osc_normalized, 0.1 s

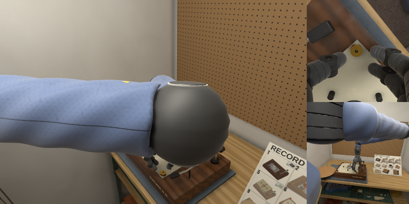R 630 -453 149, 2 -1 -100, -46 89 -2, 36, tips 0 -30 177, 15 28 178, -15 28 178. Base. Camera 121 -862 796, 67 58 -47, 63 -77 -5

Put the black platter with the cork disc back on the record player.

[-0.006, 0.056, 0.011, -0.032, -0.068, 0.080, 0.53, 0.000, 0.000, 0.000, 0.000, 0.000, 0.000, 0.000, 0.000, 0.000, 0.000, 0.000, 0.000]
